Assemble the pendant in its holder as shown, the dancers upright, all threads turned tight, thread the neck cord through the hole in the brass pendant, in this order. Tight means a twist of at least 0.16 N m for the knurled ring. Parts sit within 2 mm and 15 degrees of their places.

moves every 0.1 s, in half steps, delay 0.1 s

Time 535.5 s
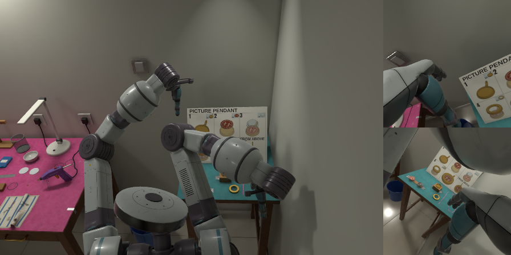C537 R546742444500600500494500600119t521486652i530630654m506630655e469691488 L464700563500600500506500400119t521513652i530370654m506370654e377708495

hold
Li499500500m500502500
Li497500500m500524498
Li494500500m500554482
Li493500499m502566454
Lm503548449
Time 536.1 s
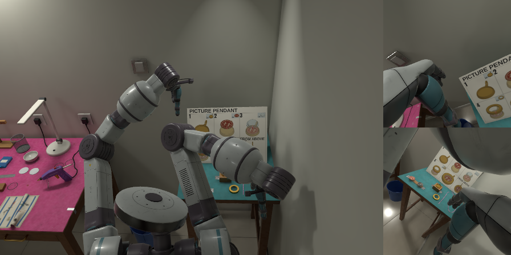C537 R546742444499600500494500600119t521486652i530630654m506630655e469691488 L464700563500600500506500400109t521514652i527370653m505398651e377708495

Lm502520464
Lm501505485
Lm500502492
Li499501500m500501494
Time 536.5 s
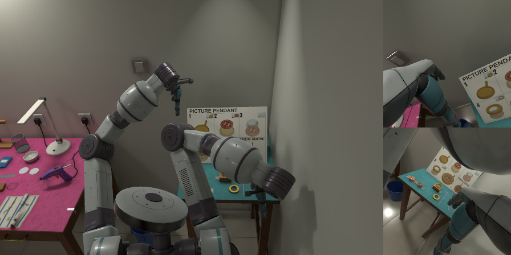C537 R546742444499600500494500600119t521486652i530630654m506630655e469691488 L464700563500600500506500400084t521514652i522374654m508445598e377708495

Lt500497501i499504500m500500496
Lt500493501i500507500
Lt500490501i500507499
Lt500489501i500507499
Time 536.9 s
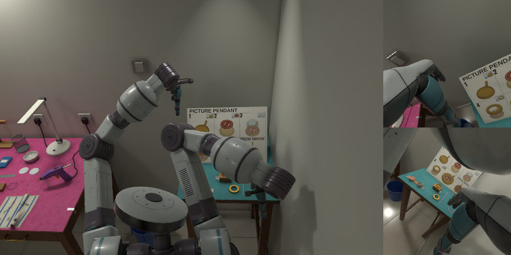C537 R546742444499600500494500600119t521486652i530630654m506630655e469691488 L464700563500600500506500400074t522509653i521383656m508446593e377708495

Lt500490500i500507499
Lt500490500i500508500
Lt500489500i500510496
Lt500491498i501510490
